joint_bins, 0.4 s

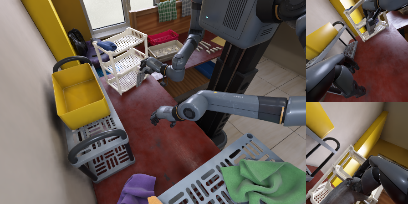R joints -18 12 -40 117 91 97 -96, 395 -235 210, 37 -67 -64, 32 -55 77, 7, tips 13 28 124, 24 51 125, 6 53 126, -13 48 121. L joints 28 65 -70 119 42 -29 12, 448 115 153, 3 -4 -100, -53 85 -5, 52, tips 17 -12 124, 27 -81 125, 6 -81 124, -16 -81 121. Torso joints 801. Base. Camera 666 444 743, -29 -59 -75, -88 47 -3

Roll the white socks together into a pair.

121 155 121 151 154 92 126 0 128 128 128 128 128 128 128 128 128 128 128 128 117 131 135 134 115 128 139 138 128 128 128 128 128 128 128 128 128 128 128 128 128 128 128 128
